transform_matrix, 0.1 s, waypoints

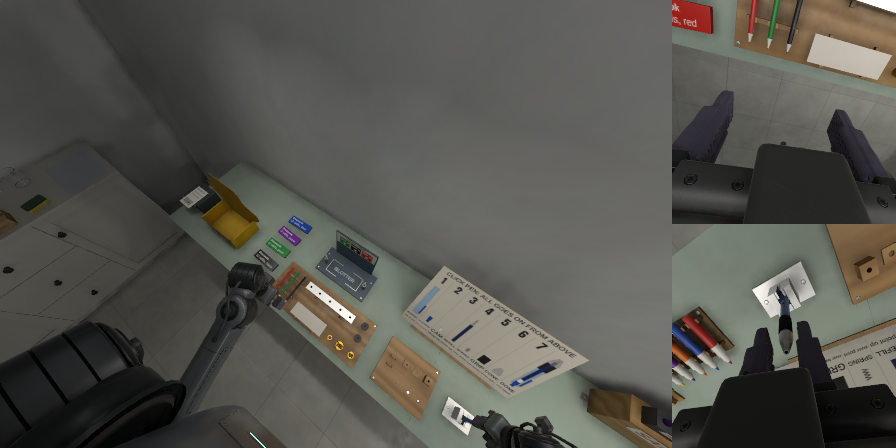R 292 -397 155, 0 0 -100, 38 93 0, 26. L 234 315 211, 0 0 -100, 0 -100 0, 94. Base. Camera 216 37 970, 42 28 -86, 55 -84 0
right matrix: -0.926 0.377 -0.003 0.292 0.377 0.926 0.000 -0.397 0.003 -0.001 -1.000 0.155; gripper: 0.026
left matrix: 1.000 0.000 0.000 0.234 0.000 -1.000 0.000 0.315 0.000 0.000 -1.000 0.211; gripper: 0.094
base: 0.000 0.000 0.000

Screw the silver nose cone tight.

right matrix: -0.927 0.375 -0.003 0.293 0.375 0.927 0.001 -0.397 0.003 0.000 -1.000 0.156; gripper: 0.009
base: 0.000 0.000 -0.001
